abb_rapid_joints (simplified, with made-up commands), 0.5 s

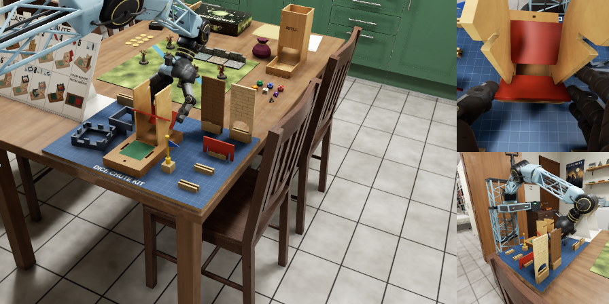R joints 28 73 29 55 -28 99 -86, 732 -215 108, -65 9 -75, 11 99 2, 98, tips 0 -61 175, 30 71 178, 0 60 179, -30 71 178. Torso joints 540. Base. Camera -424 -832 855, 78 27 -57, 35 -93 5
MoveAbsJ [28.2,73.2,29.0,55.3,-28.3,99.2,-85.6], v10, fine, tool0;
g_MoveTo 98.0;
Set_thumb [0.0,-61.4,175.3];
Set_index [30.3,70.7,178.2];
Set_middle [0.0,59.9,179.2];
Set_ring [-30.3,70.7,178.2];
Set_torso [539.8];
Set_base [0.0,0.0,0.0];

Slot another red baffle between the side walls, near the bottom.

MoveAbsJ [29.0,72.5,29.0,58.4,-28.2,97.2,-84.9], v30, fine, tool0;
g_MoveTo 83.5;
Set_thumb [0.0,-44.4,174.8];
Set_index [30.3,70.3,178.2];
Set_middle [0.0,37.8,178.3];
Set_ring [-30.3,70.2,178.2];
Set_base [-0.1,0.0,0.0];
